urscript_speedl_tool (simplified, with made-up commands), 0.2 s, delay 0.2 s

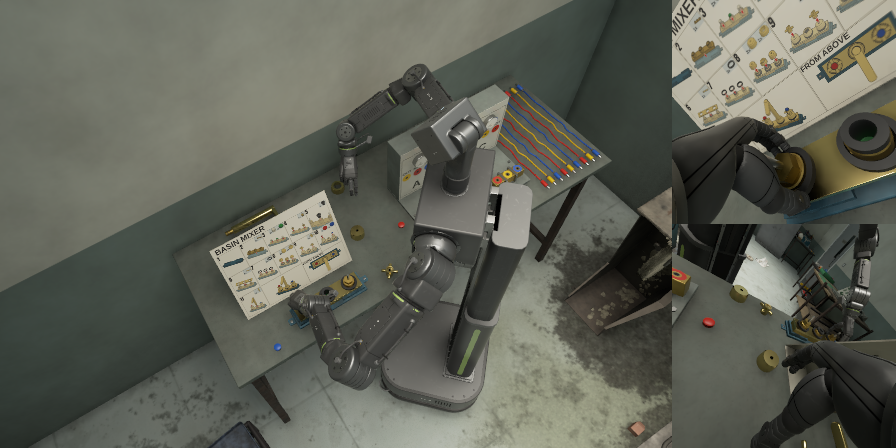R -59 1551 1120, 0 100 0, 1 0 -100, 81, tips 12 -7 104, 20 86 105, 5 86 105, -9 34 55, -18 33 50. L -234 1630 682, 0 100 -1, 72 0 -70, 49, tips 13 -8 105, 20 -69 105, 5 -69 105, -8 -35 47, -18 -35 42. Base. Camera 1692, -7 85 52, 100 8 0

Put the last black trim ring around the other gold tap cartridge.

right: speedl(in_tool([0.000, 0.000, 0.000, 0.00, 0.00, 0.00]), a=5)
right: rq_move(1)
right: set_thumb([0.000, 0.000, 0.000])
right: set_index([0.000, 0.000, 0.000])
right: set_middle([0.000, 0.000, 0.000])
right: set_ring([0.000, 0.000, 0.000])
right: set_little([0.000, 0.000, 0.000])
left: speedl(in_tool([-0.001, 0.000, 0.003, 0.00, 0.00, 0.00]), a=5)
left: rq_move(147)
left: set_thumb([-0.006, 0.045, 0.010])
left: set_index([0.000, -0.023, 0.005])
left: set_middle([0.000, -0.021, 0.008])
left: set_ring([0.000, 0.000, 0.000])
left: set_little([0.000, 0.000, 0.000])
set_base([0.000, 0.000, 0.00])
